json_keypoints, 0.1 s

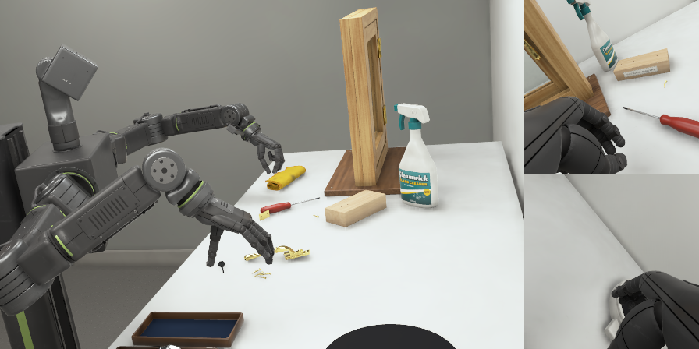R 419 -480 1033, 0 0 -100, 100 -9 0, 81, tips 13 -10 103, 18 89 104, 3 90 105, -11 90 102, -24 88 86. L 539 294 951, -4 -27 -96, -95 30 -4, 5, tips 13 -31 104, 20 -48 105, 5 -48 105, -8 -34 54, -18 -32 48. Camera 435 -1454 1464, 4 96 -29, 99 -8 -13
{"right": {"points": [418.5, -480.6, 1152.9, 368.5, -475.7, 1032.9, 468.7, -484.6, 1033.0], "thumb": [12.6, -10.4, 103.3], "index": [17.7, 89.0, 104.3], "middle": [3.3, 89.6, 105.3], "ring": [-10.5, 89.9, 102.2], "little": [-23.7, 87.8, 85.8]}, "left": {"points": [544.2, 326.4, 1066.3, 527.4, 297.5, 950.4, 551.2, 290.0, 951.5], "thumb": [12.6, -30.6, 103.8], "index": [20.3, -48.2, 105.1], "middle": [5.2, -48.1, 104.7], "ring": [-8.5, -33.7, 53.7], "little": [-17.8, -32.4, 48.4]}}

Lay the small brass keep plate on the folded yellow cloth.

{"right": {"points": [418.6, -480.6, 1152.8, 368.7, -475.7, 1032.8, 468.9, -484.5, 1032.9]}, "left": {"points": [522.2, 246.0, 1066.5, 503.5, 233.1, 947.5, 534.7, 221.0, 948.6], "thumb": [12.6, -26.6, 104.8], "index": [20.0, -53.1, 106.0], "middle": [5.2, -52.1, 105.7], "ring": [-8.5, -33.7, 55.7], "little": [-17.3, -32.1, 49.0]}}
